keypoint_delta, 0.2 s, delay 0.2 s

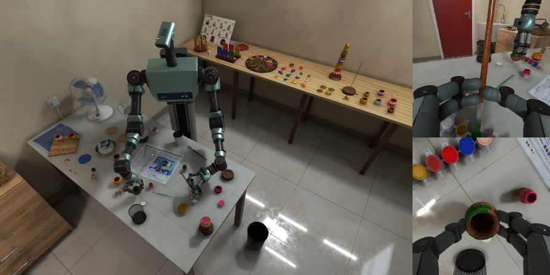R -481 1306 819, 8 100 -1, 90 -7 42, 37, tips 0 -27 145, 12 28 146, -12 27 146. L -150 1262 815, -84 24 -48, -49 0 87, 0, tips 0 10 129, 12 -7 130, -12 -8 130. Base. Camera 1377, -3 72 69, 100 3 0

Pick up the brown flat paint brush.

R497531496505498511479502497t500514496i500487497m500489497 L500500500503500497498500505t500484489i500515490m500512492 B500500500
